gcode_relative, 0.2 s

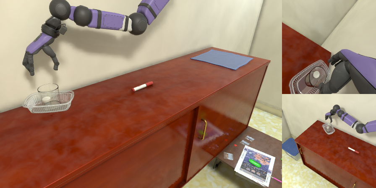R 548 -419 175, -4 3 -100, 75 -66 -5, 70, tips 15 5 122, 21 90 123, 4 90 123, -13 90 120, -28 90 104. Base. Camera 1088 178 458, -82 -30 -48, -34 94 0

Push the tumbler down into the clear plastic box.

M2
